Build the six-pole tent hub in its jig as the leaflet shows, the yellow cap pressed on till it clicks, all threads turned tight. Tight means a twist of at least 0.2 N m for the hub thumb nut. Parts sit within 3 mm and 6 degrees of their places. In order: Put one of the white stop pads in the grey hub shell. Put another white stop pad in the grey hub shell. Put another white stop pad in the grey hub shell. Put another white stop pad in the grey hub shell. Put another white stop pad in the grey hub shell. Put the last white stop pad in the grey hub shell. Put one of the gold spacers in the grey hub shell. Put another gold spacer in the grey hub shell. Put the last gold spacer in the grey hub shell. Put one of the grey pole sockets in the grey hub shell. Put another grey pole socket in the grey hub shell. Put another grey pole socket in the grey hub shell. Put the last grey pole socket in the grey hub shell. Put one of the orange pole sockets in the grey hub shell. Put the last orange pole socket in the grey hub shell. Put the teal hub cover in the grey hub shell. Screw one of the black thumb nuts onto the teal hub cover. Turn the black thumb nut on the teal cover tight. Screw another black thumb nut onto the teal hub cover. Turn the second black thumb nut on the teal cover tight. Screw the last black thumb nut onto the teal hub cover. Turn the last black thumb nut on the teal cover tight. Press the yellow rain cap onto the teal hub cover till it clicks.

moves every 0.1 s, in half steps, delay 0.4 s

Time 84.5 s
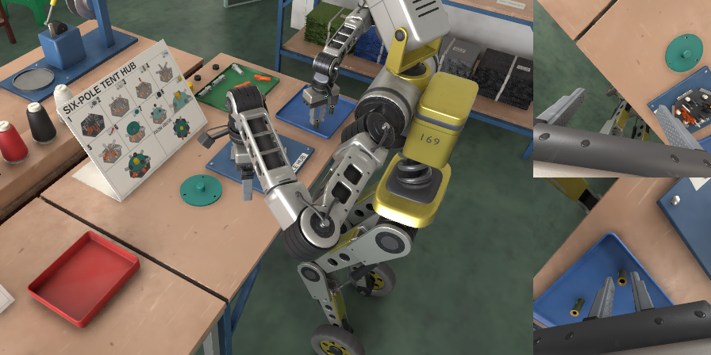C546 R552742554500600500413500450026e594670610 L495692436500600500487500599110e526664377

R500500500
hold
R500496500
R500482500
R500464500
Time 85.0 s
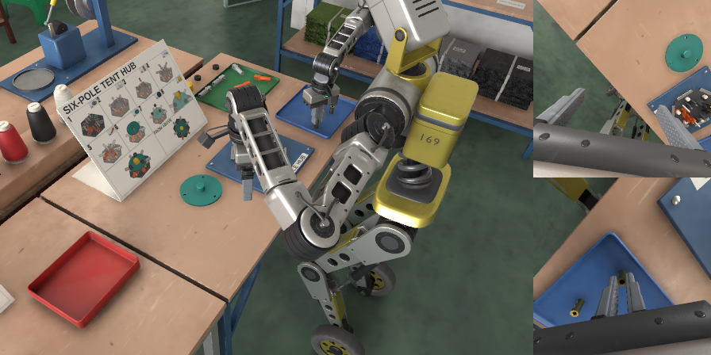C546 R552742554500600500413500450013e594670610 L495692436500600500487500599110e526664377

R500440500
R497424497
R480426481
R458442464
R439468448e417480465
R427490439e405488452
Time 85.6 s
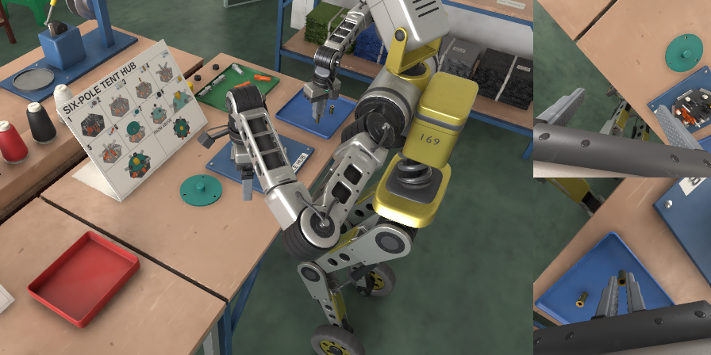C546 R552732554500600500413500450013e595664611 L495692436500600500487500599110e526664377

R423500435e409496447
R423502435
R423502435
R424502436
R431506440
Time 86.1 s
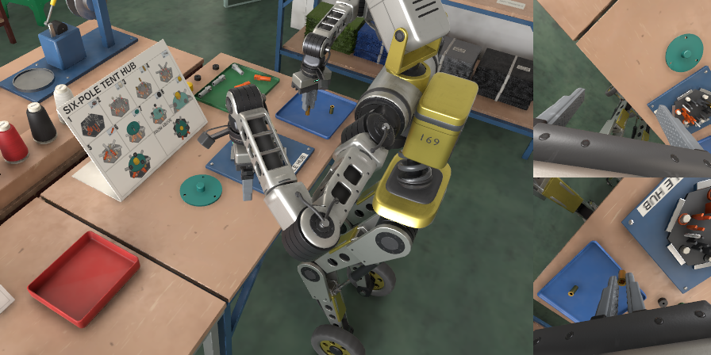C546 R536721540501600500413501450013e574659600 L495691436500600500487500599110e526664377

R442512451
R464518471
R484522487
R494516498
hold
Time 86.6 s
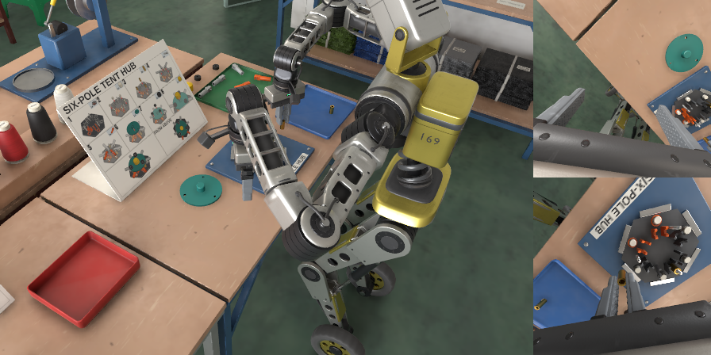C546 R518722524501600500413501450013e556661583 L495692436500600500487500599110e526664377

hold
hold
R500506500
R500512500
R500516500
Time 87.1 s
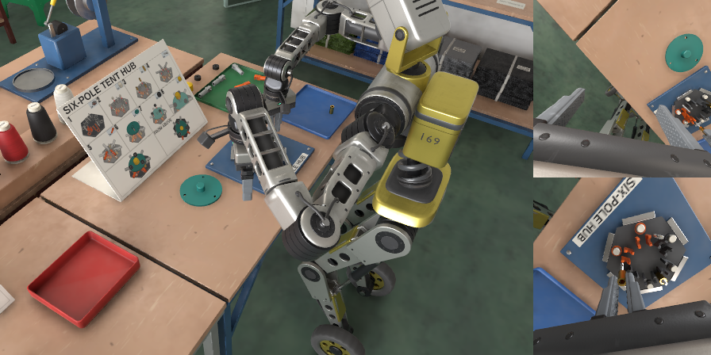C546 R515726521500600500413500450013e555663581 L495692436500600500487500599110e526664377

R500520500
R500528500
R502534501
R500532500
R500524500
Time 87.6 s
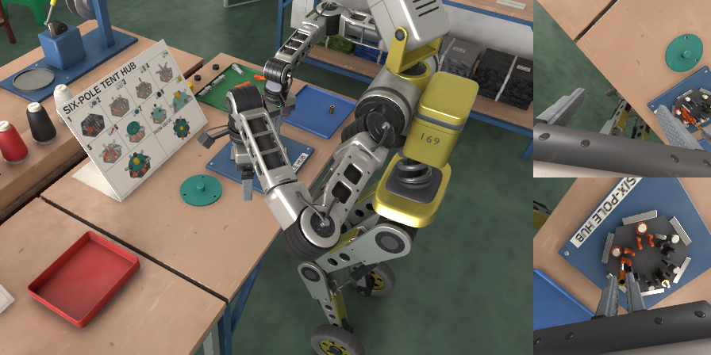C546 R515729521500600500413500450013e555665581 L495692436500600500487500599110e526664377

hold
R499504502
hold
R500500500
R500500500500500500510
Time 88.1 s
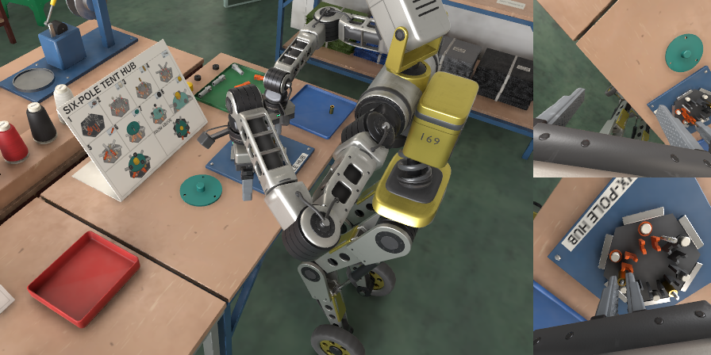C546 R515736521500600500413500450013e554668580 L495692436500600500487500599110e526664377

hold
hold
hold
R500496500
R502480501
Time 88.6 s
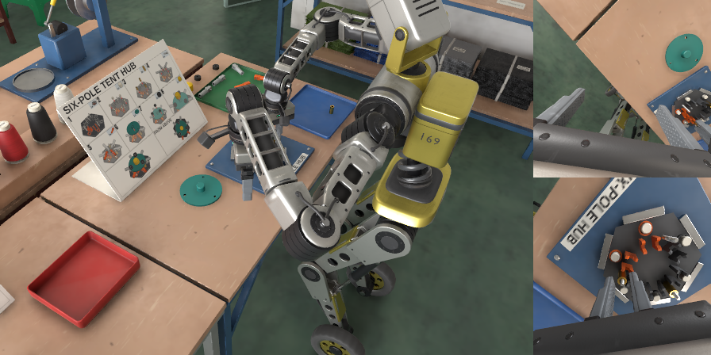C546 R515736521500600500413500450023e555668580 L495692436500600500487500599110e526664377

R507464505500500500503
R526458526
R548460547
R564476566
R572494574
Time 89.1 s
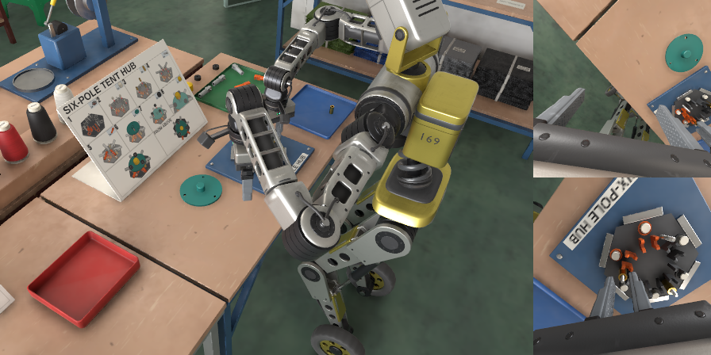C546 R515732522500600500413500450026e555666581 L495692436500600500487500599110e526664377

R576502575
R577502576e589492563
R577500576e596490557
R576500575e606494553
R576502575e610500542
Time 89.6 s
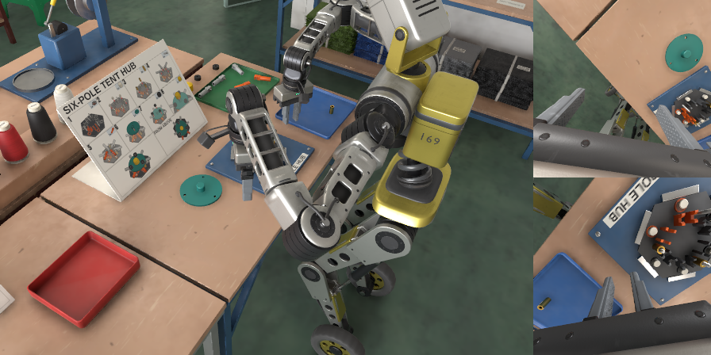C546 R532727539499600500413499450026e572663599 L495692436500600500487500599110e526664377

R576502575e622502535
R576500575e625502522
R574504573e629504512
R561522559e603510502
R543540543e569512495
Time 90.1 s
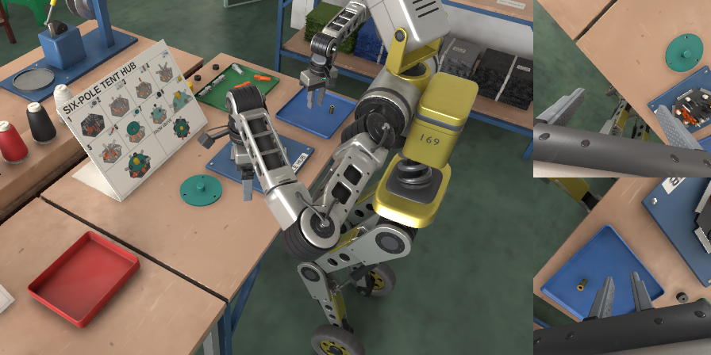C546 R553727560499600500413499450026e602662613 L495692436500600500487500599110e526665377

R521542523
R507532509
R501516503
R500506500
hold
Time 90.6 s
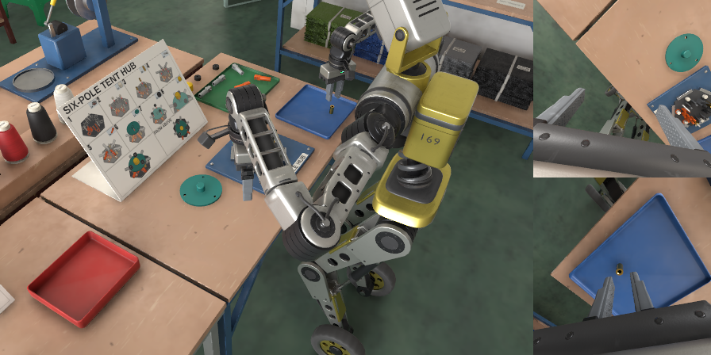C546 R567733574500600500413500450026e626664613 L495692436500600500487500599110e526664377

hold
R500510500
R501520498
R501524498
R500522500
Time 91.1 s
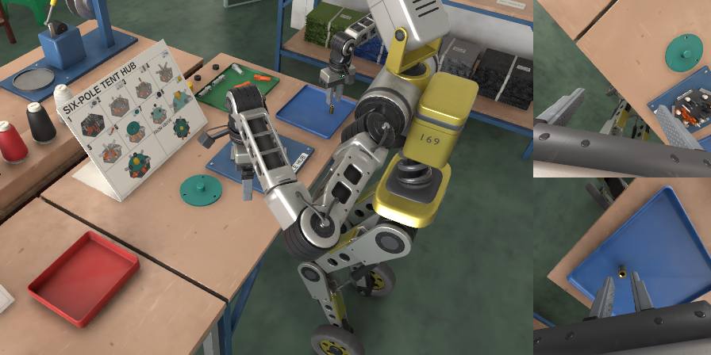C546 R567736574500600500413500450026e625665613 L495692436500600500487500599110e526664377

R500516500
R500508500
hold
hold
R500500500500500500474
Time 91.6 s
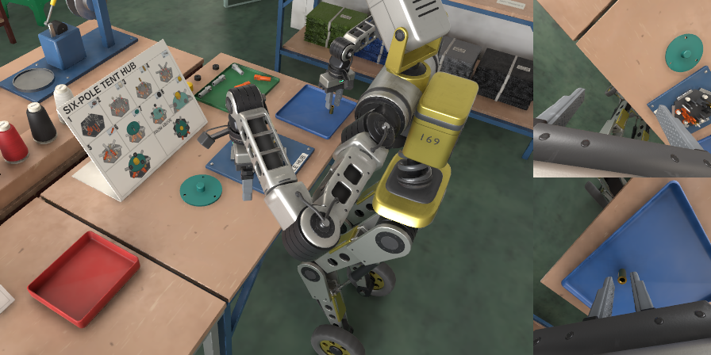C546 R567741574500600500413500450026e624667613 L495692436500600500487500599110e526664377

hold
hold
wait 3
R500498500
R500484500
R500464500
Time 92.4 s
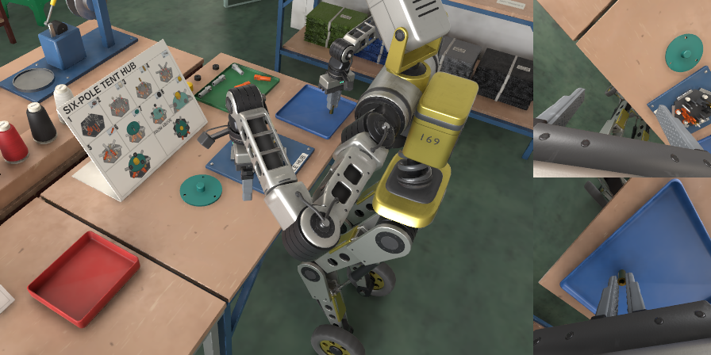C546 R567741574500600500413500450013e624667613 L495692436500600500487500599110e526664377

R500438500
R497420497
R480424479
R462442459e433472506
R446468440e400476503
R436490427e378484492
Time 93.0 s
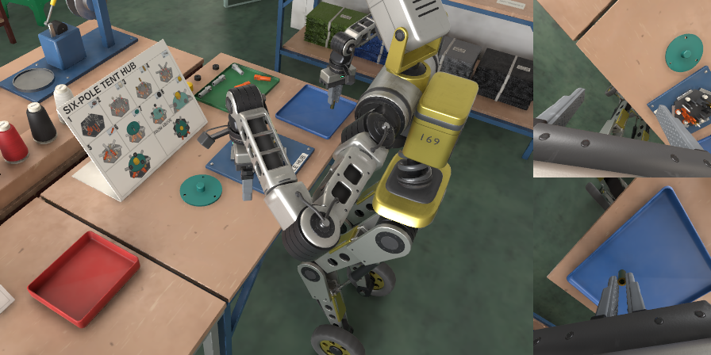C546 R567729574500600500413500450013e626663613 L495692436500600500487500599110e526664377

R431500423
R431500423
R431500423
R431500423
R431500423e402496444
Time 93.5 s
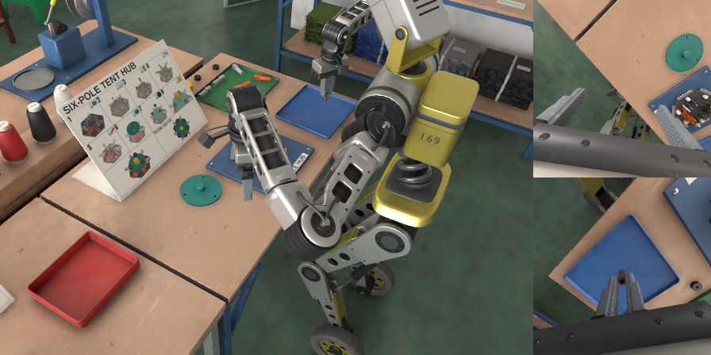C546 R554721560501600501413501450013e599658612 L495692436500600500487500599110e526664377

R431500423e411498441
R431500425e421500439
R433500426e428500433
R433500424
R431498423
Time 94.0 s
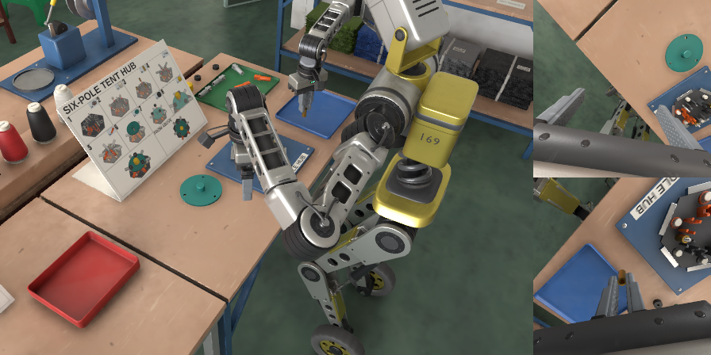C546 R536721538501600501413501450013e570658598 L495692436500600500487500599110e526664377

R431500425
R433502426
R439508433
R449514445
R468520468
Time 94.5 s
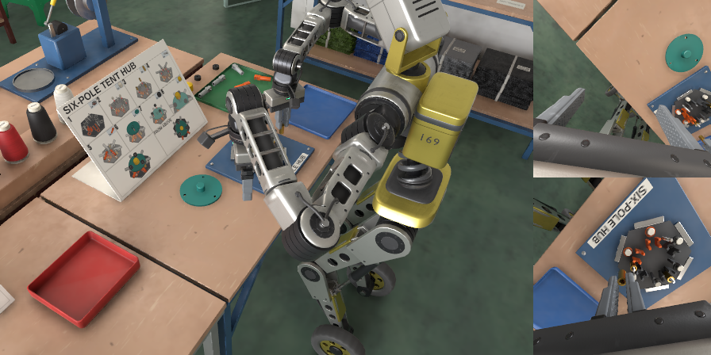C546 R517721517501600500413501450013e552659576 L495691436500600500487500599110e526665377

R485522488
R496516499
hold
hold
hold
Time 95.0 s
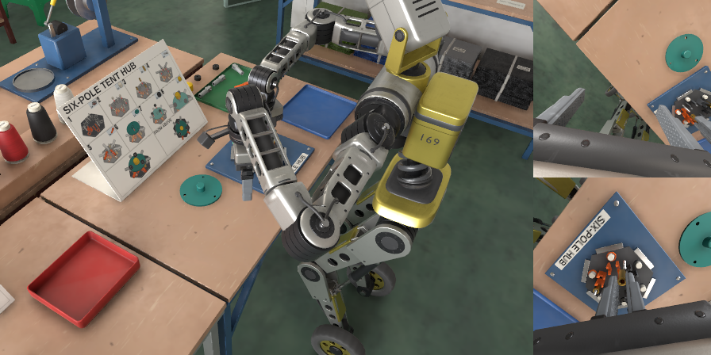C546 R504724502500600500413501450013e545662561 L495692436500600500487500599110e526665377

hold
R499504502
R499512502
R499518502
R500520500
R500528500
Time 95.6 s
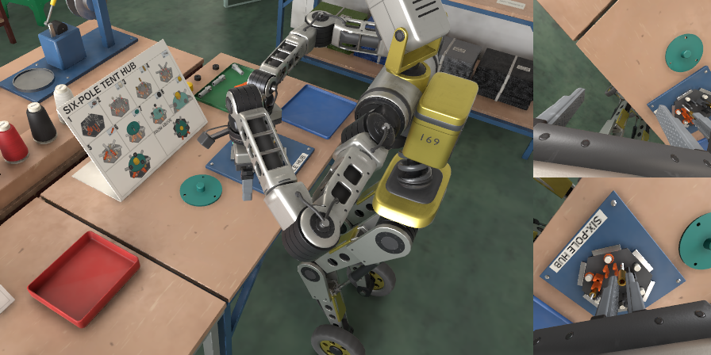C546 R504726503500600500413500450013e545663561 L495692436500600500487500599110e526665377

R500534500
R500532500
R500526500
R500514500
hold
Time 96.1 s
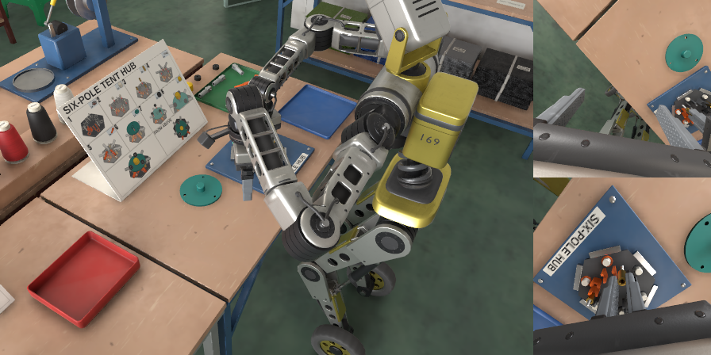C546 R504733503500600500413500450013e545666561 L495692436500600500487500599110e526665377

hold
R500500500498500499510
hold
R500498500500500500500
hold
hold
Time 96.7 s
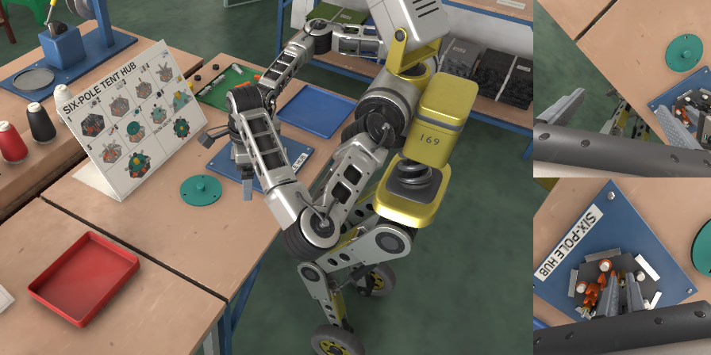C546 R504736503500600500413500450013e545668561 L495692436500600500487500599110e526665377

R500490500
R500480500
R500466500
R500460500
R500468500
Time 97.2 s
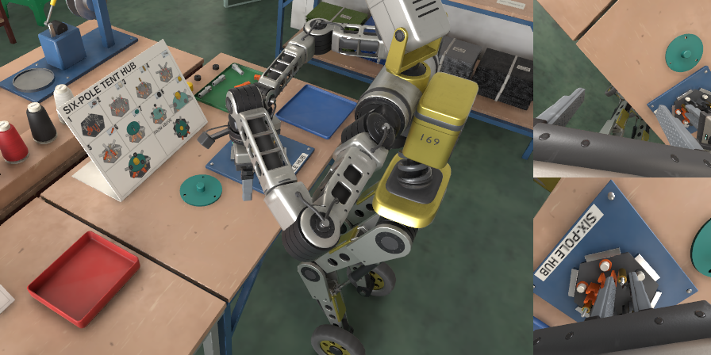C546 R504736503500600500413500450023e545668561 L495692436500600500487500599110e526665377

R500480500
R500490500
hold
R500500500
hold
